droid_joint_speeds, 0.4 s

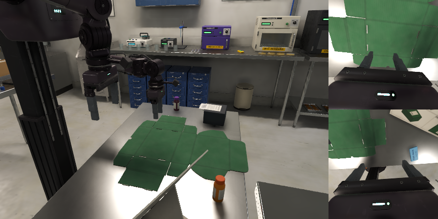R joints 94 54 -109 119 -75 -6 154, 390 -214 285, 0 0 -100, 0 -100 0, 110. L joints 3 -2 -19 89 6 -89 13, 462 88 130, 5 -4 -100, 0 -100 4, 59. Torso joints 939. Base. Camera 718 -722 544, -24 87 -42, 96 26 -1

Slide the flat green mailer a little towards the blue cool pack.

[0.00, 0.00, 0.00, 0.00, 0.00, 0.00, -0.01, 0.00, 0.04, -0.09, 0.35, -0.34, -0.15, 0.41, -0.20, 0.92, 0.000, 0.000, 0.000, 0.000]
